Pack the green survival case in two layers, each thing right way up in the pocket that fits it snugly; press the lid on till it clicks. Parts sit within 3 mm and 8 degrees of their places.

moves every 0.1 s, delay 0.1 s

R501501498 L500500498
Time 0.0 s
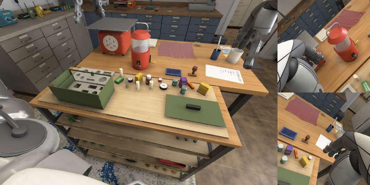C545 R569537324500600500543500590104t509490633i525612635m507613635r489613631e630506256 L454528381500600500457500410104t509510633i525388635m507387635r489387631e381534325 E526545

B496502505
B485508516
R498500498 B471516531
L494500495 B459523543
B453526550
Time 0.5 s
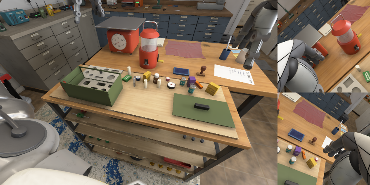C545 R568537323499600500543500590104t509490633i525612635m507613635r489613631e629506255 L453528380500600499457499410104t509510633i525388635m507387635r489387631e379533323 E526545

B452525550
B458522545
B469517534
B483509519
hold
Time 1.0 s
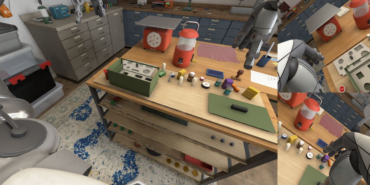C544 R570537325501600500543500590104t509490633i525612635m507613635r489613631e633507256 L455528381501600500457500410104t509510633i525388635m507387635r489387631e384534327 E526545

hold
hold
hold
hold
hold
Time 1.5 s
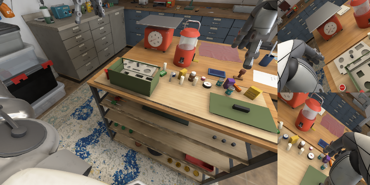C545 R569537324500600500543500590104t509490633i525612635m507613635r489613631e630506256 L454528380500600500457500410104t509510633i525388635m507387635r489387631e381534325 E526545

hold
hold
hold
hold
E497499
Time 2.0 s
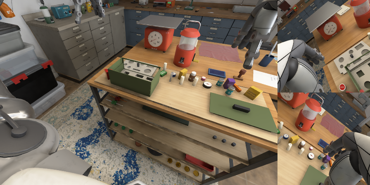C545 R569537324500600500543500590104t509490633i525612635m507613635r489613631e630506256 L454528381500600499457500410104t509510633i525388635m507387635r489387631e381534325 E526545

E479492
E451482
E424472
E415469
E429474
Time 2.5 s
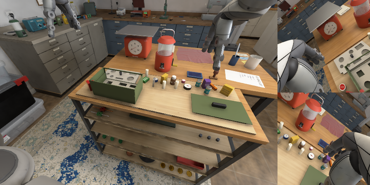C540 R548539335500600500524500597104t509490633i525612635m507613635r489613631e622508281 L424530367500600499476500403104t509510633i525388635m507387635r489387631e364535298 E514540

hold
hold
hold
hold
hold
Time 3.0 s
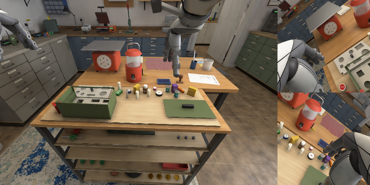C536 R526540342500600500504500600104t509490633i525612635m507613635r489613631e609509304 L398531349500600500496500400104t509510633i525388635m507387635r489387631e353537269 E503536

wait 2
Rm500499500
Ri498500500m499487501r500493501
Ri495500500m498454486r499465497
Ri493500499m499443464r500435471
Ri494500499m501454452r500443448
Rm501480464r503471447
Rr501494473
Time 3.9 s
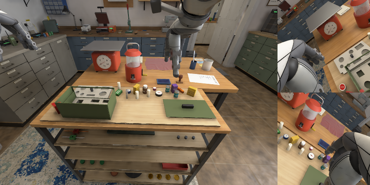C536 R526540342500600500504500600076t509490633i518612634m505553601r488549603e609509304 L398531349500600500496500400104t509510633i525388635m507387635r489387631e353537269 E503536

Rm501498493r501499492
Rm501500495r500500496
hold
hold
R500502497499500502500
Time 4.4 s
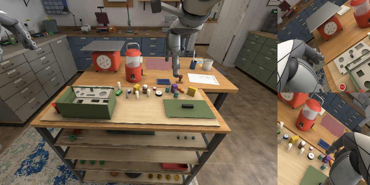C536 R526540342500600500504500600073t509490633i517612634m507547581r489543572e609509304 L398531349500600500496500400104t509510633i525388635m507387635r489387631e353537269 E503536

R497505493497499505500
R494507489494498508500e505505499
R492509485491498511500e507506498
R489509480488498515500e510510498
R486507476485498519500e513514498
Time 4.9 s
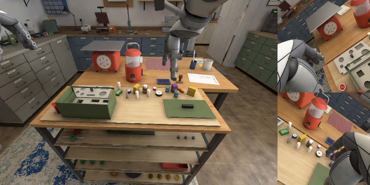C536 R523543338490599492502508600074t509490633i517612634m507547580r489543572e612511303 L398531349500600500496500400104t509510633i525388635m507387635r489387631e353537269 E503536

R485503472482499522500e515516496
R483498469479501525500e517518495
R483491467476503529500e519520493
R483482467472505532500e521521491
R486471470469507534500e522523489
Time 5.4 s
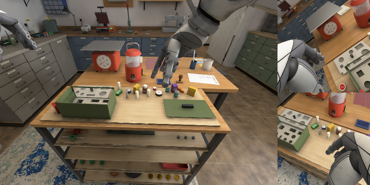C536 R512542322453579461492540591074t509490633i517612634m507547580r489543572e620520301 L398531349500600500496500400104t509510633i525388635m507387635r489387631e353537269 E503536

R490461477465510535500e522524488
R497452487462513537500e523525485
R505445500458516538500e524526482
R516443516455518538500e523524479
R527445533452521537500e522524478
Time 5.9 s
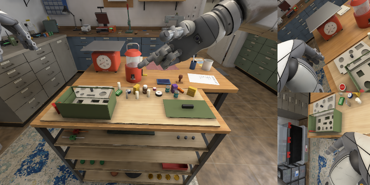C536 R507514314413494451466579551074t509490633i517612634m507547580r489543572e635534291 L398531349500600500496500400104t509510633i525388635m507387635r489387631e353537269 E503536

R538453549449523536500e521521476
R549467563446525535500e520519474
R559486573444526533500e519518473
R568509577443527532500e517514471
R574532575443528530500e516512470
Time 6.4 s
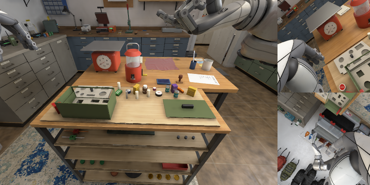C536 R531493348433432530428570499074t509490633i517612634m507547580r489543572e645543276 L398531349500600500496500400104t509510633i525388635m507387635r489387631e353537269 E503536

R577555568441528527500e515510470
R576571555441528526500e512504471
R573576540441529527500e509498474
R566569521441529530500e506491478
R558549506444529534500e503487484
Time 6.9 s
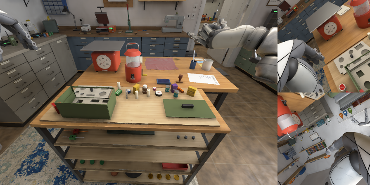C536 R572526380492489599402518494074t509490633i517612634m507547580r489543572e651544262 L398531349500600500496500400104t509510633i525388635m507387635r489387631e353537269 E503536

R547530495451529535500e500483490
R536520487457528533500e499484493
R530519481461528531500e499487494
R527524476462527528500e499489495
R524530472464525525500e500493495
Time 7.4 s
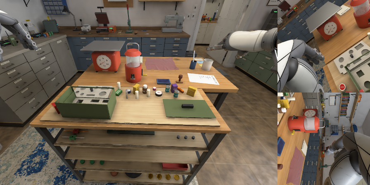C536 R594545375518569570416474547074t509490633i517612634m507547580r489543572e651537255 L398531349500600500496500400104t509510633i525388635m507387635r489387631e353537270 E503536

R520532469466523521500e501498495
R516532468469520517500e500498497
R511528470473516513500e500499498
R508521474478513510500
R505516478483510507500
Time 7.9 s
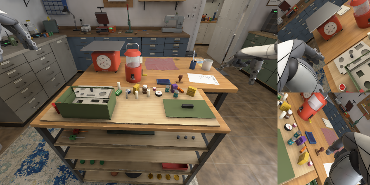C536 R602561359507598520445487583074t509490633i517612634m507547580r489543572e651536252 L398531349500600500496500400104t509510633i525388635m507387635r489387631e353537270 E503536

R503511484487507504500
R502506490492504502500
R501503496
R500501498
hold
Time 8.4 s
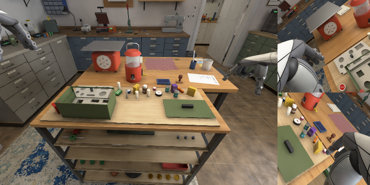C536 R604566351500600500456500590074t509490633i517612634m507547580r489543572e652535251 L398531349500600500496500400104t509510633i525388635m507387635r489387631e353537270 E503536

hold
hold
hold
hold
R500501498
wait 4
Lm500501500
Li498500500m499513501r500507501
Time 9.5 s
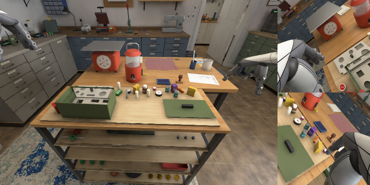C536 R604566351500600500456500590074t509490633i517612634m507547580r489543572e652535251 L398531349500600500496500400104t509510633i525388635m507387635r489387631e353537270 E503536

Li495500500m498546486r499535497
Li493500500m499557464r499565471
Li494500500m501546452r500557448
Lm501520464r500529447
Lr501506473
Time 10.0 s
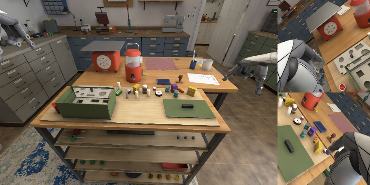C536 R604566351500600500456500590074t509490633i517612634m507547580r489543572e652535251 L398531349500600500496500400074t509510633i518388635m506450594r488455591e353537270 E503536

Lm501502493
Lm501500495r501500496
hold
hold
hold
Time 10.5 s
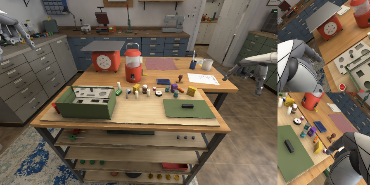C536 R604566351500600500456500590074t509490633i517612634m507547580r489543572e652535251 L398531349500600500496500400073t509510633i517388634m507453580r489456572e353537270 E503536

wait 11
L509498501500501500500t501495501i500508501
L520496504500502500500t501492501i499511501
L534498508500503500500t502489501i500512501e512494527
L544502510500504500500t502490500i500510500e516493532
L551504511501505500500t502491500i500511500e519493535
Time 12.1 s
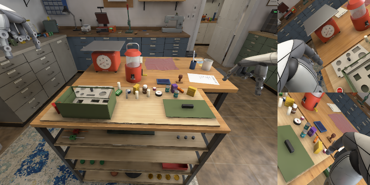C536 R604566351501600500456500590074t509490633i517612634m507547580r489543572e652535251 L408530352500600499493499400057t510500634i516401635m507453580r490456572e357536280 E503536

L553507512501505500500t502491500i500511500e521494536
L553508512500505500500t502490500i500511500e525495539
L553509512500505499500t502490500i500510500
L553510512501505499500t502491500i500511500
L553511512501505499500t502491500i500505500
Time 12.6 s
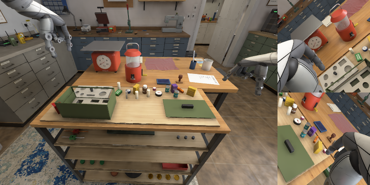C536 R604566351501600500456500590074t509490633i517612634m507547580r489543572e651535250 L433533358499600499485499401036t512486634i516416635m507453580r490456572e367535295 E503536

L552511512500505499500t501492500i500505500
L552512512500505499500t501492500i500503500
L552513512501504499500t500496499i501510498m500500499r500500499
L552514512501504500500t500501500i500501500m499500500r499500500
L551514512501505500500t500499500i499499500
